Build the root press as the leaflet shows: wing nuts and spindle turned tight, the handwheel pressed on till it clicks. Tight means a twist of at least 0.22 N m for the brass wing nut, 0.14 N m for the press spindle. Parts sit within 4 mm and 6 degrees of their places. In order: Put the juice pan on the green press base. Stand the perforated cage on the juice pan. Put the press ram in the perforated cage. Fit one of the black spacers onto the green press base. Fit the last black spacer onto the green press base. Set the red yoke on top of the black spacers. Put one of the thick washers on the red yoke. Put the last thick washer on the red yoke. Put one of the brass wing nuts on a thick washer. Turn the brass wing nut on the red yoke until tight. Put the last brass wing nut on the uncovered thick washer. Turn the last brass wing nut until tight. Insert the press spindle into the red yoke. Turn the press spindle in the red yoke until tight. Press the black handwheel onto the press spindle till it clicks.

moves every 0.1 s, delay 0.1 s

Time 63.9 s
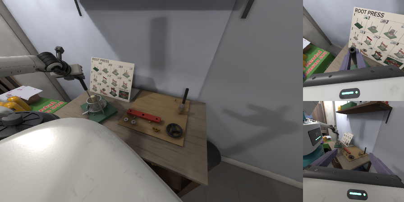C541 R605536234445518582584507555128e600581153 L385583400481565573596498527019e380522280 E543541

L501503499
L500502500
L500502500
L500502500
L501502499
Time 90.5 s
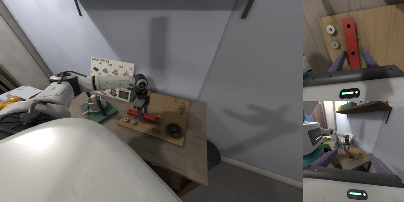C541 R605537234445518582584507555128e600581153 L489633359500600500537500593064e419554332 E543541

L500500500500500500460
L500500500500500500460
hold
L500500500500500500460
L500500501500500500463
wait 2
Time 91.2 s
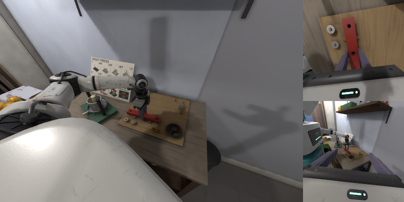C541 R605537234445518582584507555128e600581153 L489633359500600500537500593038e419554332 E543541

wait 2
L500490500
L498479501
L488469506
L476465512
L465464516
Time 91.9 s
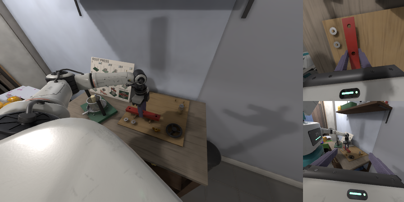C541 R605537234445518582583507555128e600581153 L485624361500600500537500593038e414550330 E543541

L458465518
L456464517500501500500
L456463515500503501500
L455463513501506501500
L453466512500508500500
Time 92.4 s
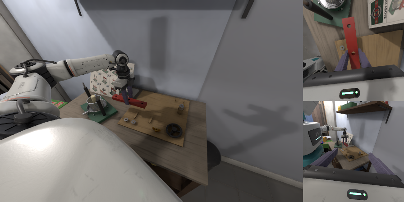C541 R605537234445518582584507555128e600581153 L462604370500600500540500592038e402539322 E543541

L450469511500509500500
L448472511500510501500
L448473510500510501500
L448473510501510500500e489495487
L447475509501510500500e491496488
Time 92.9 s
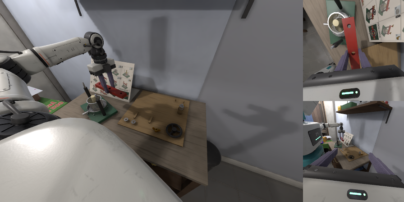C541 R605537234445518582584507555128e600581153 L433588376501600499557500583038e393533312 E543541

L447478507500510501500e493495489
L448484503500508501500e493495489
L454492501500506501500
L470504500
L487514500500502501500
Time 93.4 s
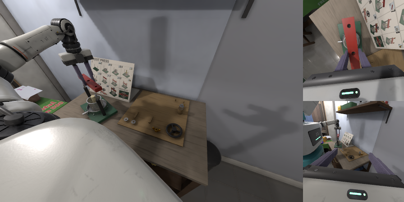C541 R605536234445518582584507555128e600581153 L406581379501600499568500573038e390530307 E543541

L497511500
hold
hold
hold
hold
L501501499
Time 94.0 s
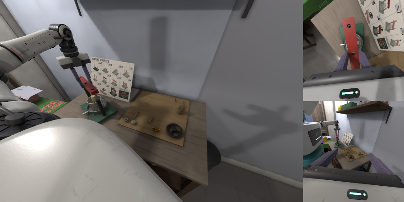C541 R605536234445518582584507555128e600581153 L404585379500600499569500572038e389530306 E543541

L501503499501499500500
L500504500
L500503500
L501503500
L501504499
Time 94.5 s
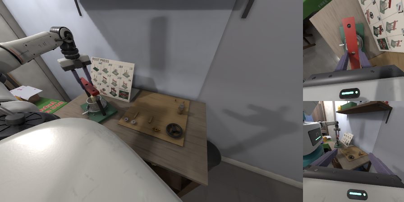C541 R605536234445518582584507555128e600581153 L405588379500600500569500573038e389529306 E543541

L500504499
L500503500
L500503500
L500503499
L500503499
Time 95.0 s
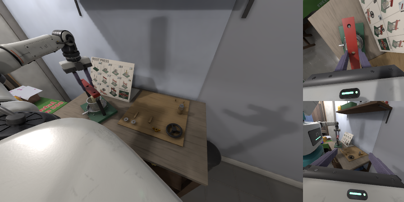C541 R605536234445518582584507555128e600581153 L405590379500600500569500573038e389529305 E543541

L500503500
L500504500
L501504500
L500503500
L500503500
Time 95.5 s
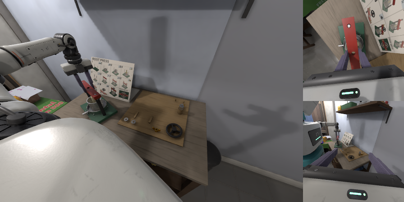C541 R605536234445518582584507555128e600581153 L405593379501600500568500573038e389529305 E543541

L500504500
L500498500
hold
L500496500501500500500
hold
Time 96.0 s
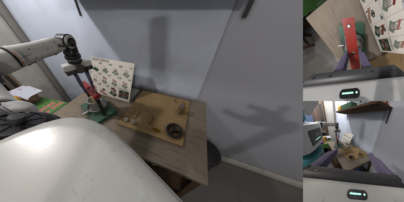C541 R605536234445518582584507555128e600581153 L405593379500600500569500573038e389529305 E543541

hold
hold
L500499500
L500499501
hold
L499499500
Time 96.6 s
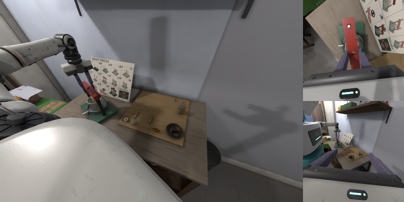C541 R605536234445518582584507555128e600581153 L405593379501600500569500573038e389529306 E543541

L499499499
L499498498
L500498498
L501498498
L502498499
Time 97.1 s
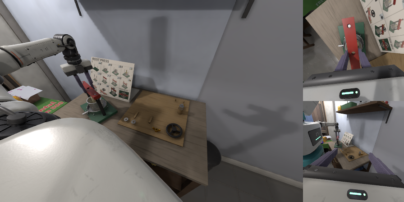C541 R605536234445518582584507555128e600581153 L405594378501600500569499573038e388529305 E543541

L502498500
L502498501
L501498501
L500498501
L499499501
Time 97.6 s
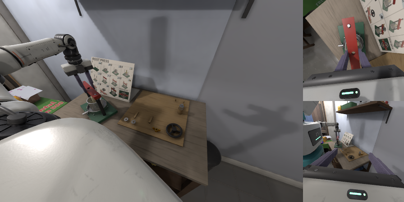C541 R605536234445518582584507555128e600581153 L405593379501600500569500573038e389529305 E543541

hold
L500500499
hold
hold
hold
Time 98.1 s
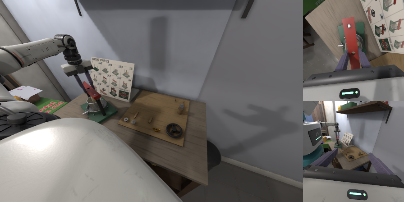C541 R605536234445518582584507555128e600581153 L405594379501600500569499573038e389529305 E543541

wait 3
L500499499
L500501499
L500503500
L501503500
L501503500
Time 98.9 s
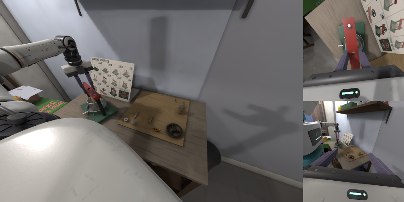C541 R605536234445518582584507555128e600581153 L405596379501600500568499573038e389529305 E543541

L500502500
L500503500
L500503500
L500502499
hold
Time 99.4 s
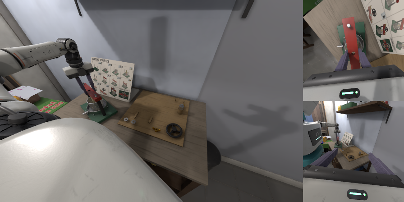C541 R605536234445518582584507555128e600581153 L404598379500600501568499573038e388529305 E543541

hold
hold
L501501500499500499514
hold
hold
hold
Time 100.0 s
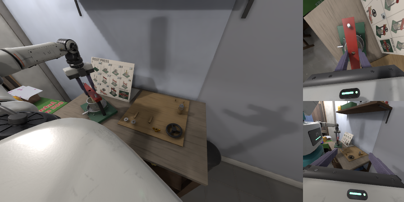C541 R605536234445518582584507555128e600581153 L404598379499600501568499573038e388529305 E543541

L500500499
hold
hold
hold
hold
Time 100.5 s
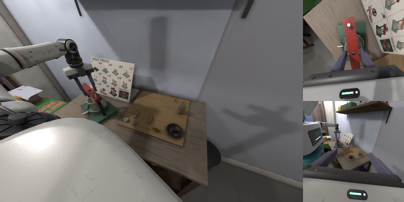C541 R605536234445518582584507555128e600581153 L405598379501600500569499573052e388529305 E543541

L500490500
L502479500
L511470500503501502500
L521468499506501504494
L531475500514501508500
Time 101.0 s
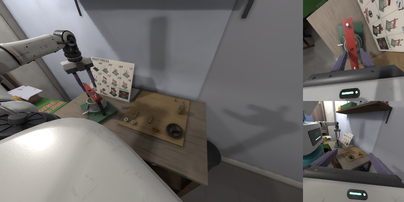C541 R605536234445518582584507555128e600581153 L409586378498600505569498572052e388528304 E543541

L538486502522502511500e491494482
L538494503527502511500e492496483
L536499503528502510500e494496487
L537506500527502509500e498498496
L540513496525502507500
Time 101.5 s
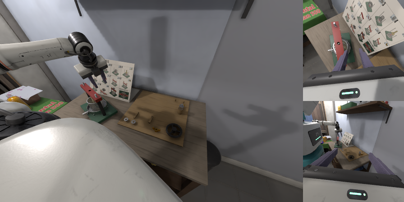C541 R605536234445518582584507555128e600581153 L432584379478580556574477563046e385525298 E543541

L545521490515502505500
L546528483502502504500
L538533478487501503500
L528534474477501503500
L521535470477501503500
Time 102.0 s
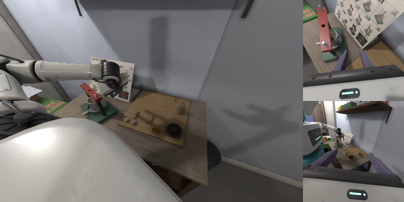C541 R605536234445518582584507555128e600581153 L452601367474585545578491562046e396535316 E543541

L518537469483501503500
L517537470491501501500
L516536471
L512529477499500500500
L509520485
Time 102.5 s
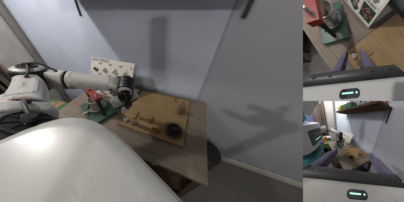C541 R605536234445518582584507555128e600581153 L460618353472590535578500562046e405544324 E543541

L505509493
hold
L500500500
hold
L499501500
L498507501
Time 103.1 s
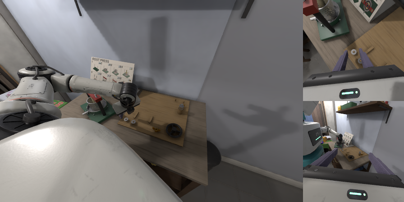C541 R605536234445518582584507555128e600581153 L461621352472590535578500562046e406545325 E543541

L498515503
L498519504
L497520504
L497519503
L498516502
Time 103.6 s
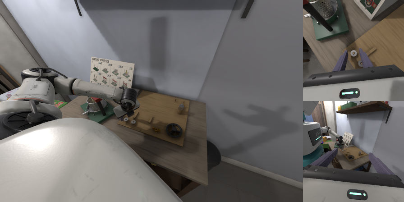C541 R605536234445518582584507555128e600581153 L459630353472590534578500562046e407547325 E543541

L498509502
hold
L500500500
L501500500500500499495
hold
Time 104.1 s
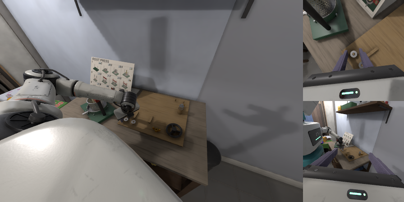C541 R605536234445518582584507555128e600581153 L459633354473590534578500562046e406548325 E543541

hold
hold
hold
L500500500500500500495
hold
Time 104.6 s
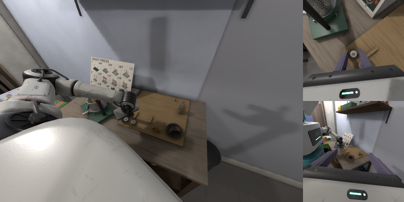C541 R605536234445518582584507555128e600581153 L459633354473590534578500562036e406548325 E543541

L500500500500500500495
hold
L500500500500500500495
hold
L500500500500500500495
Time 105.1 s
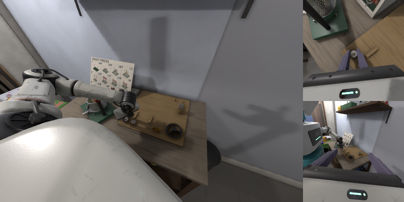C541 R605536234445518582584507555128e600581153 L459633354473590534578500562025e406548325 E543541

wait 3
L500500500500500500495
hold
hold
L500489500
L499478501
L494467505
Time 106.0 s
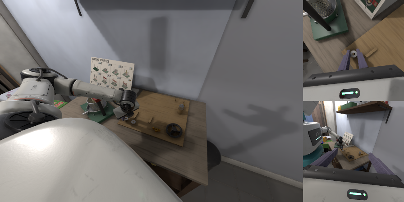C541 R605536234445518582584507555128e600581153 L459628354473590534578499562025e405546324 E543541

L487459513
L478458522500501501500
L470461530
L467463534
L465464534500501500500e483487480
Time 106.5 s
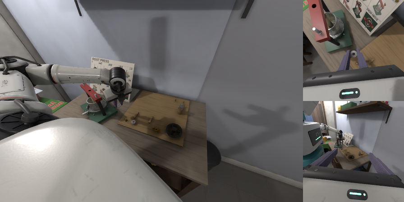C541 R605536234445518582584507555128e600581153 L446606367473590534579500562025e396534315 E543541

L464466534e485490481
L462468533
L458470531501501501500
L455472529
L451477525
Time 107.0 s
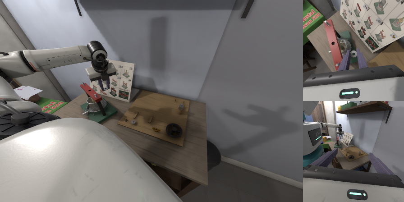C541 R605536234445518582584507555128e600581153 L421587386474590535580500560025e390529307 E543541

L448481522500501500500
L446484518e493496487
L445486516e494499489
L446491513501500501500
L453497511
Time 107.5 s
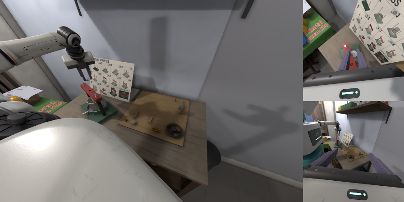C541 R605536234445518582584507555128e600581153 L394580395475590535580499559025e386527301 E543541

L470507507
L487515503
L497512500
hold
hold
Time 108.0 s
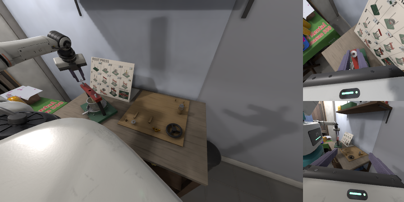C541 R605536234445518582584507555128e600581153 L386585397474590536580500559025e386526300 E543541

hold
L500502501
L500504501
L501505500
L501506500
L500506500
